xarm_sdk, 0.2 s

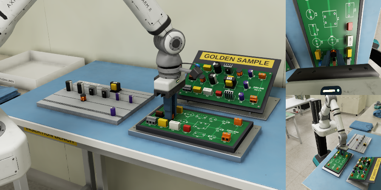R 595 -94 50, 0 0 -100, -91 -41 0, 19. Base. Camera -53 -915 553, 51 76 -39, 82 -57 -5
arm.set_servo_cartesian([595.2, -93.8, 49.6, 179.8, 0.2, -66.0])
arm.set_gripper_position(144)
base.move(0.0, 0.0, 0.0)

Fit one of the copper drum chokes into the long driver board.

arm.set_servo_cartesian([595.3, -93.9, 49.4, 179.8, 0.2, -66.0])
arm.set_gripper_position(263)
base.move(-0.3, 0.0, 0.0)
